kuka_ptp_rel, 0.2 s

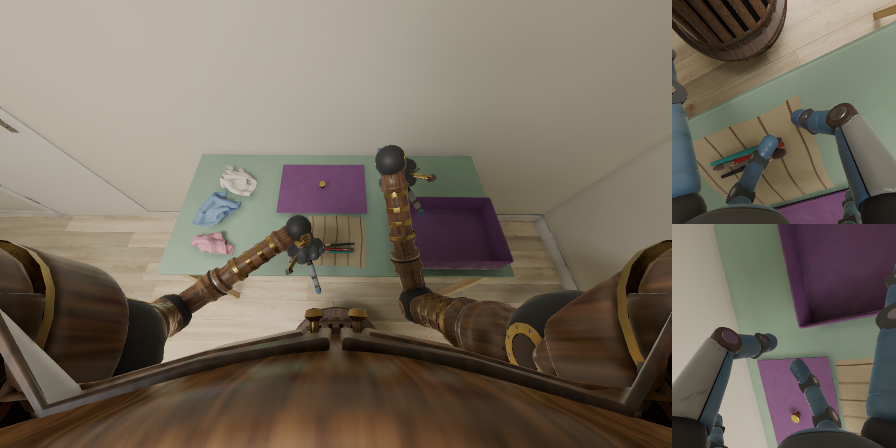R joints 6 10 -20 120 -25 -107 -115, 646 -249 1098, 41 -37 -83, -33 80 -51, 31, tips 0 -25 179, 144 0 160, 0 25 179, -146 0 157. L joints 78 32 -125 118 26 -97 -15, 413 117 878, 0 0 -100, -34 94 0, 31, tips 0 26 179, 146 0 157, 0 -25 178, -146 0 158. Torso joints 561. Base. Head 0 62. Camera 99 1 1786, 47 0 -88, 0 -100 0

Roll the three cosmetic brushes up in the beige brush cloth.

R: PTP_REL {A1 5.18, A2 -0.15, A3 -5.06, A4 0.78, A5 4.45, A6 0.85, A7 5.63}
R: GRIP(31.4)
L: PTP_REL {A1 0.00, A2 0.00, A3 -0.03, A4 -0.07, A5 -0.02, A6 0.07, A7 -0.01}
L: GRIP(31.5)
